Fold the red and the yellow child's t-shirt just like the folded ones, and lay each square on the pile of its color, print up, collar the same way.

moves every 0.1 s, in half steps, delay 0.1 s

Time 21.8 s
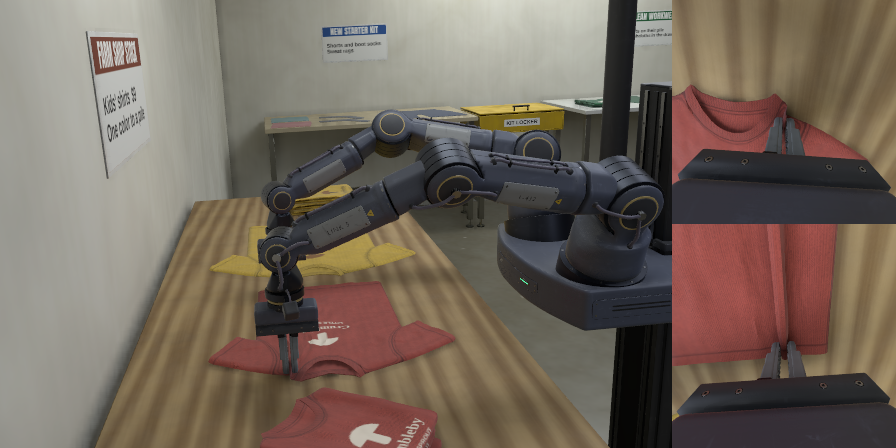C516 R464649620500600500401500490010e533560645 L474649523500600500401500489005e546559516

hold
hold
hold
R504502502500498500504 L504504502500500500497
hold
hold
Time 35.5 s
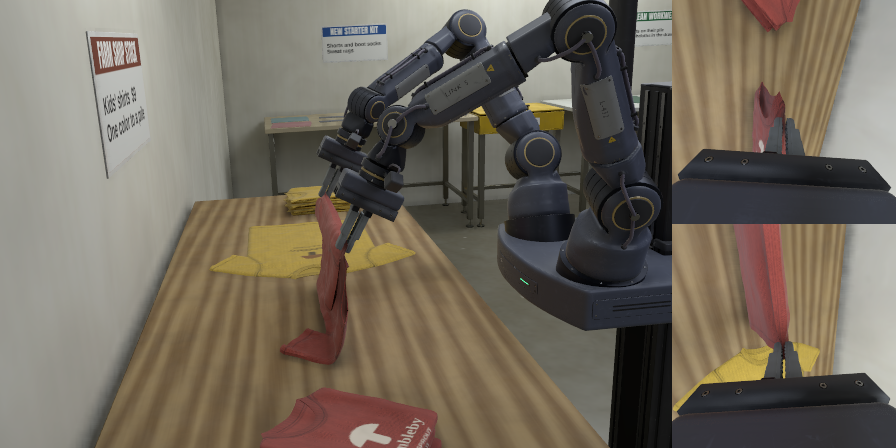C516 R491594624453588495412453490003e579505662 L501594525453588495412453491005e594502510

R546540505 L546538505
R548540506 L546540505
R547540503 L547542503
R546540505 L547542503
R546540505 L546540505
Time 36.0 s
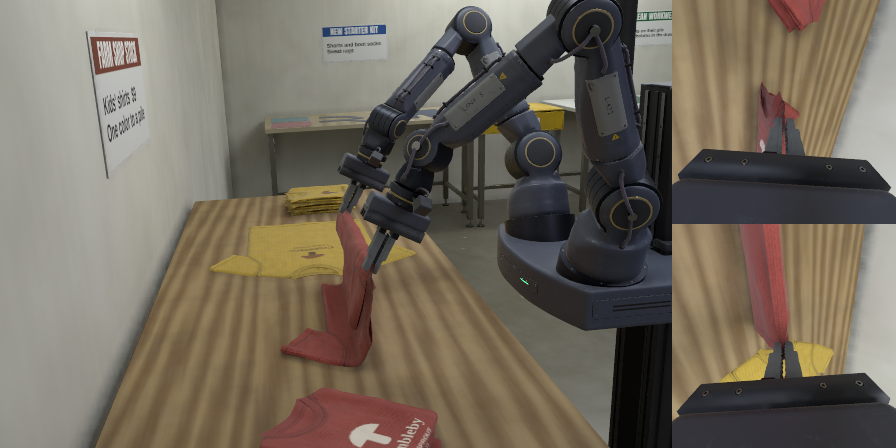C516 R503604625453588495412453490003e582503661 L513605526453588495412453491005e596501512

R546540505 L546540505
R544542504e493500492 L546540505
R544542504e489502491 L544542504e486498531
R540536505e489502491 L538536504e485498539
R536530503 L534532502e485498544
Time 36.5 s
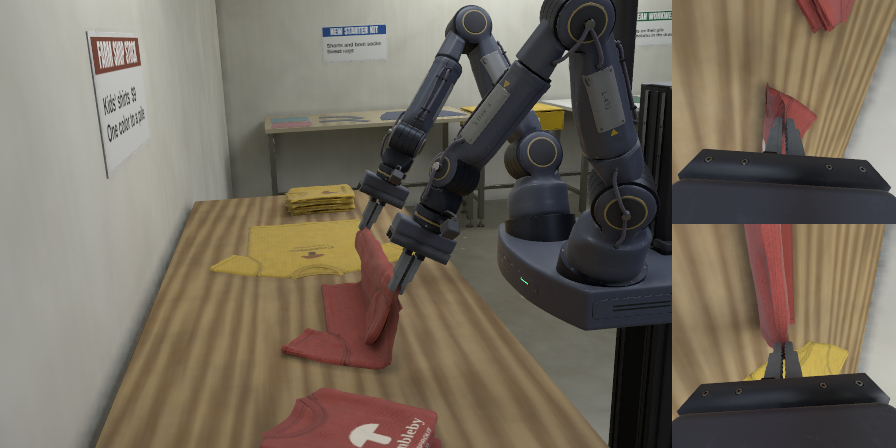C516 R514615626453588495412453490003e581503659 L524615527453588495412453491005e595500517

R531528503 L534528502e486502522
R535534505 L538534504e482512477
R541540505 L540540503
R544542504 L542542504
R543542506 L544542504
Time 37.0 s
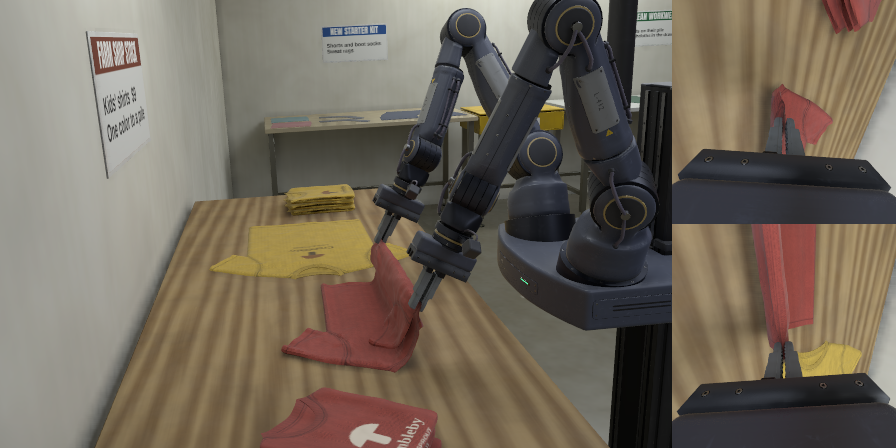C516 R523624627454588495412453490003e577505659 L533625528454589495412454491005e591502517

R541542505 L544542504
R541542505 L544542504
R544542504 L544544504
R544540504 L544540504
R547540503 L548540506
